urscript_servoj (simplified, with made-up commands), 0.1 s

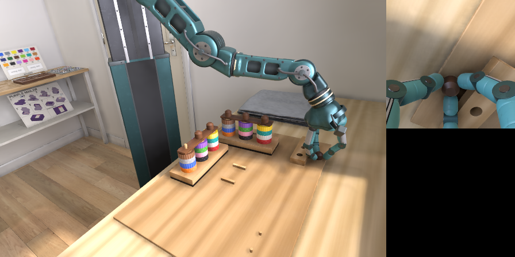R joints -52 34 48 -13 -44 -159, 428 419 26, 0 1 -100, -79 -61 0, 21, tips 0 -19 153, 16 9 153, -16 9 153. Torso joints 724. Base. Camera 893 -65 436, -87 22 -45, 29 95 -10
servoj([-0.9084, 0.5936, 0.8454, -0.2314, -0.7647, -2.7754])
rq_move(220)
set_thumb([0.000, -0.019, 0.153])
set_index([0.016, 0.009, 0.153])
set_middle([-0.016, 0.009, 0.153])
set_torso([0.724])
set_base([0.000, 0.000, 0.0000])

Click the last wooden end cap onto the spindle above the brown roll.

servoj([-0.9084, 0.5942, 0.8441, -0.2316, -0.7642, -2.7751])
rq_move(247)
set_thumb([0.000, -0.017, 0.152])
set_index([0.013, 0.007, 0.151])
set_middle([-0.013, 0.007, 0.151])
set_base([0.000, 0.000, 0.0001])
